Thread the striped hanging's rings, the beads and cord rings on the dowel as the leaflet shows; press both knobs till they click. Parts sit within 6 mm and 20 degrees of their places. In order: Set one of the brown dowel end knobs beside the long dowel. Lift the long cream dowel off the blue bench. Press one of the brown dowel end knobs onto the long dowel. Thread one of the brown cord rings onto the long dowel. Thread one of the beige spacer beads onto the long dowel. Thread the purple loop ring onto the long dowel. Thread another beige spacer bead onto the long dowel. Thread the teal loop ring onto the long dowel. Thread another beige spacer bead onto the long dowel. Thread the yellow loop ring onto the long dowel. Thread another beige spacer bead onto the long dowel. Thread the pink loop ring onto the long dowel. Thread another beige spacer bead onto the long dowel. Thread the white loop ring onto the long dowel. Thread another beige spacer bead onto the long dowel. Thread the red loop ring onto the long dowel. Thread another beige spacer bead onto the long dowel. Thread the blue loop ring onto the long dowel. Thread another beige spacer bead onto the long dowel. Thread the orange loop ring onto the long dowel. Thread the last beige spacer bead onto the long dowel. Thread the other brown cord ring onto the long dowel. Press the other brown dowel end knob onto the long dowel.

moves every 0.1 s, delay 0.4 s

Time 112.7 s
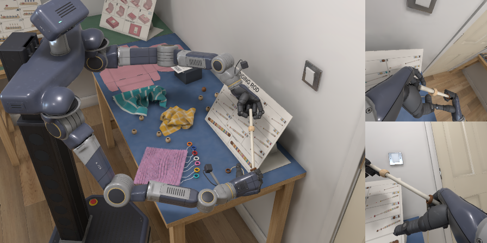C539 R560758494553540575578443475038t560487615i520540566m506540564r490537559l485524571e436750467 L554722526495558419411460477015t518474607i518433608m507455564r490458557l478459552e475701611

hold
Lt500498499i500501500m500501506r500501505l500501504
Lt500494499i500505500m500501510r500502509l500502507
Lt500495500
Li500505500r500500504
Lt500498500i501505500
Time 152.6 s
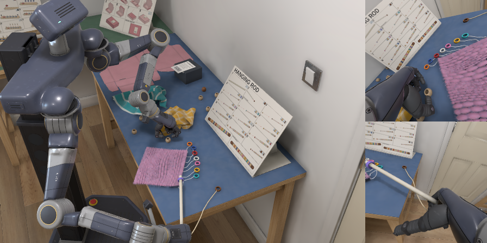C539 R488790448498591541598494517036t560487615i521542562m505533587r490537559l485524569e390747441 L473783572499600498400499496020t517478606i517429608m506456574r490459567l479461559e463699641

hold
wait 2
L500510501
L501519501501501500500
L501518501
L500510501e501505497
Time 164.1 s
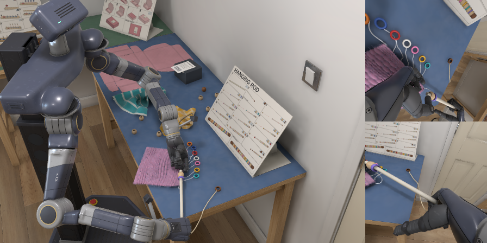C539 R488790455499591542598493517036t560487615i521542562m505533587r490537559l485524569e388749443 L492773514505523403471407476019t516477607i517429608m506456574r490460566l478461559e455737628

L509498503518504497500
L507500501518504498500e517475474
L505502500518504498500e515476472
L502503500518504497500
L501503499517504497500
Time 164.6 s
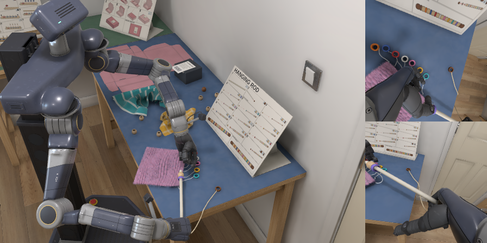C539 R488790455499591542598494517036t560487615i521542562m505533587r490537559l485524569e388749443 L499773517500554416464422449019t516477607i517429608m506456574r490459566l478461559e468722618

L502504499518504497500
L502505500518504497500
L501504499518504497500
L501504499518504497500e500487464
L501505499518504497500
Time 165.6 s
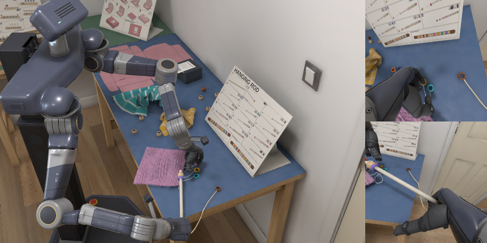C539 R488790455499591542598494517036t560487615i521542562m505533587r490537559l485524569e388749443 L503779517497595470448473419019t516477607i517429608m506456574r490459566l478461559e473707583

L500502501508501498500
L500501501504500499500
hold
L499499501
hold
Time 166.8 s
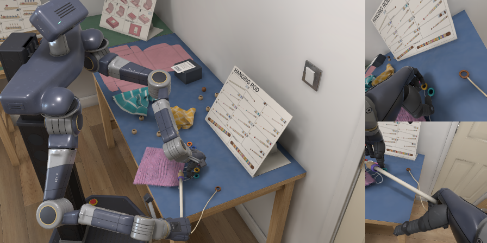C539 R488790455499591542598494517036t560487615i521542562m505533587r490537559l485524569e388749443 L504783518500600499442499418019t516477607i517429608m506456574r490459566l478461559e468709568

L499504501e498500496
L499501500500500500500
hold
hold
hold
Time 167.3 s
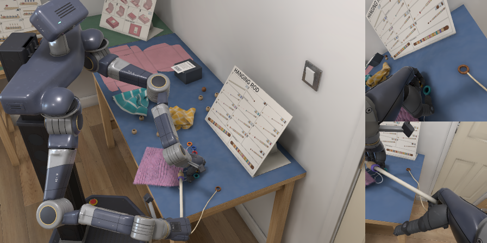C539 R488790455499591542598494517036t560487615i521542562m505533587r490537559l485524569e388749443 L504790519500600500442500419019t516477607i517429608m506456574r490459566l478461559e467712566

Lt501495500i501505500
hold
Li501505500
Li500505500
Lt500499500i500505500
Lt500498500i500505500
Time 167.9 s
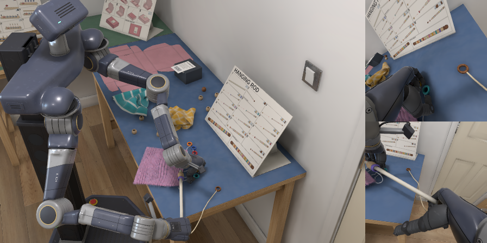C539 R488790455499591542598494517036t560487615i521542562m505533587r490537559l485524569e388749443 L504790518500600500442500419014t517474607i517433608m506456574r490459566l478461559e466712566

Lt500501499i500501499
Lt500498498i500503498m500500498r500500498l501500498
Lm500500497r500500497
Lt501496499i501504499m500500497l501500497
Lm500500497r500500497
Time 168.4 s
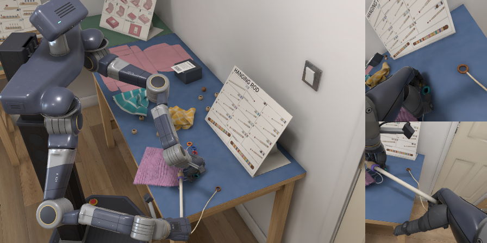C539 R488790455499591542598494517036t560487615i521542562m505533587r490537559l485524569e388749443 L504790518500600500442500419010t517472607i518437608m506456574r490459566l478461559e466712566

Lt500497499m500500497r500500497l500500498
Lm500500497l500500498
R500500501 L500495502m500500497r500500497l500499498
R500500501501500499500 L499487502499500500500
L498482501497500500500i500505498m500500497r499499498l500499498
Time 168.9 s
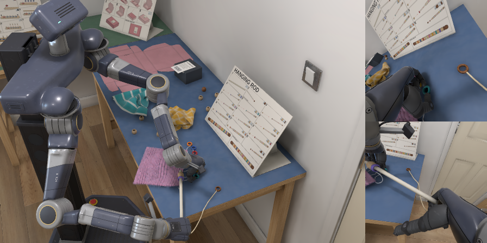C539 R488790455499591542598494517036t560487615i521542562m505533587r490537559l485524569e388749443 L504790518500600500442500419009t518471606i518437608m506456570r491460561l479461556e466712566

L497482502494499501500
L496486503490499501500
L494491503485498502500m500499499r500499499l500499499e512496530
R500499501 L493494503482498502500e512496534
L493495503482497502500e509500535
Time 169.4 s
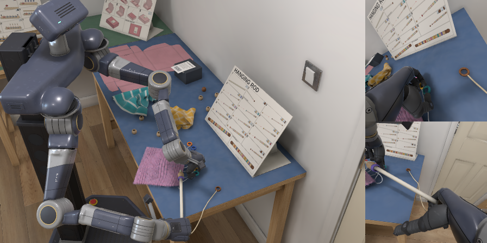C539 R488790455499590543598493517036t560487615i521542562m505533587r490537559l485524569e388749444 L504784518500600495442496419009t518471607i518437608m506456566r490459558l479460553e469709571

L493495503482497503500
L493496502481498503500
L493497502481498502500
L492497503482498502500
L492496503482498502500
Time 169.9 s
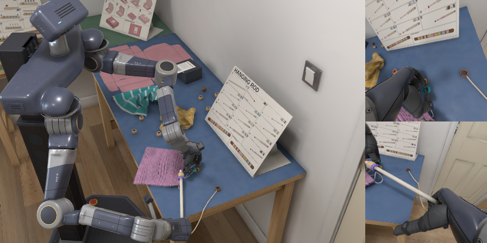C539 R488790455499590543598493517036t560487615i521542562m505533587r490537559l485524569e388749443 L500780518498594465446469421010t518471607i518437608m506455565r490458557l478459552e474708589

L493497502481498502500e493514534
L493498502481498502500e491515532
L493498502482497502500e488518531
L492498502482497503500e485520530
L492497502482498502500e483521529
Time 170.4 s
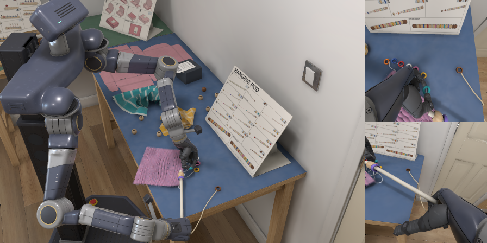C539 R488790455499590543598493517036t560487615i521542562m505533587r490537559l485524569e388749443 L497778518497576435451442435010t518471607i518437608m506455565r490458557l478459552e472715609

L492498502482498502500e480523527
L492498502481498502500e477524525
L492498501481498502500e476523522
L493498501482498502500
L493498501482498502500
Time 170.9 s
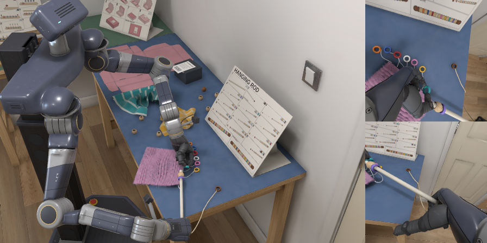C539 R488790455499590543598493517036t560487615i521542562m505533587r490537559l485524569e388749443 L493776517498549413456422457010t518471607i518437608m506455565r490458557l478459552e463726625

L492498501483498502500
L493498500486498502500e480514510
L495499500490498501500e488507506
L498500501494499500500e493504504
hold
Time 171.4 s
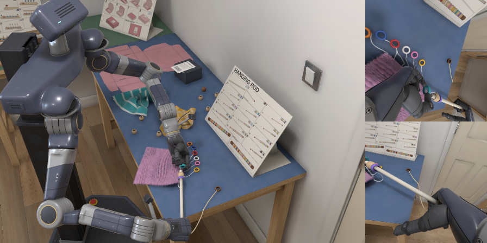C539 R488790455499590543598493517036t560487615i521542562m505533587r490537559l485524569e388749443 L489774517501517401460410484010t518471607i518437608m506455565r490458557l478459552e449739634

L499499501
hold
hold
hold
L499499497497499500500
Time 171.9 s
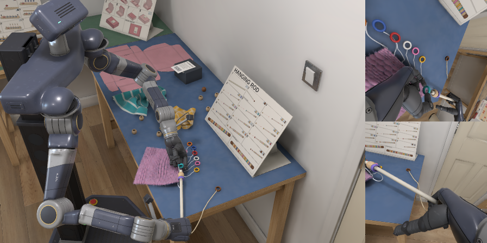C539 R488790455499590543598493517036t560487615i521542562m505533587r490537559l485524569e388749443 L488773516503507400461408493010t518471607i518437608m506455565r490458557l478459552e445741636

L499500494495498500500
L499500492497498500500
L499500491
L499501491
L499500490
L499500489
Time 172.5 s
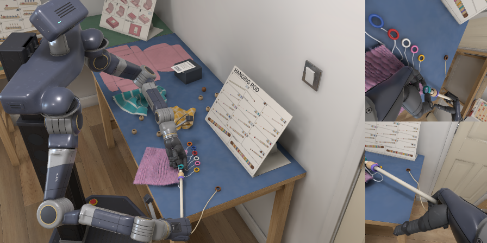C539 R488790455499590543598493517036t560487615i521542562m505533587r490537559l485524569e388749443 L488773514505503400461408496010t518471607i518437608m506455565r490458557l478459552e444744634

L499500489
L499500489e506501490
L499500489e506500490
L500500494
hold
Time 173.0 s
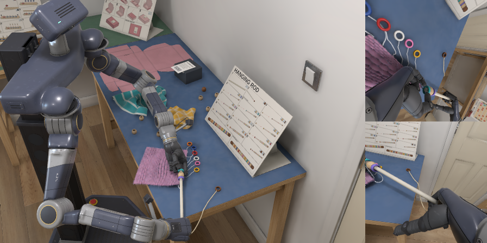C539 R488790455499590543598493517036t560487615i521542562m505533587r490537559l485524569e388749443 L489774508505503400461408496010t518471607i518437608m506455565r490458557l478459552e445746629

hold
hold
Lt500498499i501504498
Lt500499499i500502499
Lt500501500i500499500
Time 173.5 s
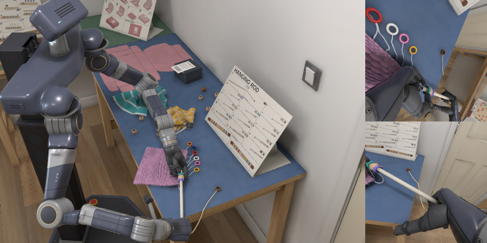C539 R488790455499590543598493517036t560487615i521542562m505533587r490537559l485524569e388749443 L489774505505503400461408496010t518471607i518437608m506455565r490458557l478459552e447747626

Lt500502500i500498500
Lt500504501i500496500
Lt499507501i499493499m500501502r500501502l500501501
Lt499505500m500501505r500500503
Lt499503499m500500506r500501504l501502503
Lm500500506l501502503
